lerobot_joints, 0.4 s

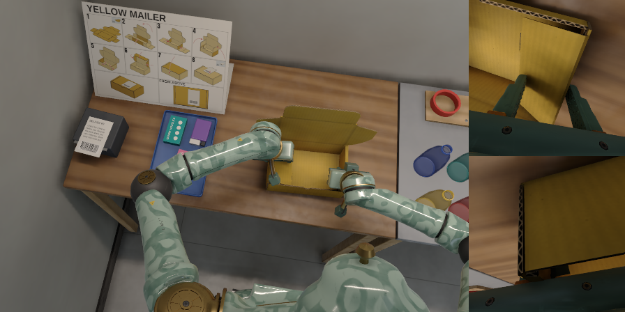R joints 62 28 -85 98 50 -86 101, 530 -95 24, 54 3 -84, -4 100 0, 9. L joints 69 32 -78 93 88 -83 86, 524 101 66, 18 -23 -96, -1 97 -24, 55. Torso joints 319. Base. Camera 87 168 1179, 36 5 -93, 15 -99 1
{"right_j1.pos": 61.9, "right_j2.pos": 27.8, "right_j3.pos": -85.2, "right_j4.pos": 98.4, "right_j5.pos": 50.2, "right_j6.pos": -86.1, "right_j7.pos": 101.2, "right_grip.pos": 9, "left_j1.pos": 69.3, "left_j2.pos": 31.9, "left_j3.pos": -78.4, "left_j4.pos": 92.9, "left_j5.pos": 87.7, "left_j6.pos": -83.2, "left_j7.pos": 85.6, "left_grip.pos": 50, "t1.pos": 319.4, "forward.pos": 0.0, "left.pos": 0.0, "turn_left.pos": 0.0}

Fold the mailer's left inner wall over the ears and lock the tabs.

{"right_j1.pos": 61.2, "right_j2.pos": 28.1, "right_j3.pos": -85.9, "right_j4.pos": 97.7, "right_j5.pos": 47.5, "right_j6.pos": -84.2, "right_j7.pos": 101.0, "right_grip.pos": 7, "left_j1.pos": 71.6, "left_j2.pos": 24.7, "left_j3.pos": -84.9, "left_j4.pos": 86.6, "left_j5.pos": 84.9, "left_j6.pos": -93.0, "left_j7.pos": 94.7, "left_grip.pos": 35, "t1.pos": 318.8, "forward.pos": 0.0, "left.pos": 0.0, "turn_left.pos": 0.0}
